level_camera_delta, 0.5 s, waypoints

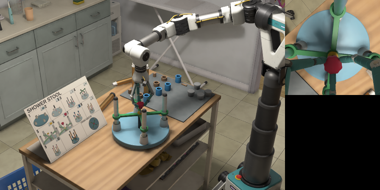R -8 1196 1791, 0 100 0, -96 0 27, 33, tips 0 -21 197, 20 12 198, -21 12 198. Base. Camera 1383, 0 54 84, 100 0 0

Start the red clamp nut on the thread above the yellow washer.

R500513499500502501505t500533488i453474474m549473473 B500500500
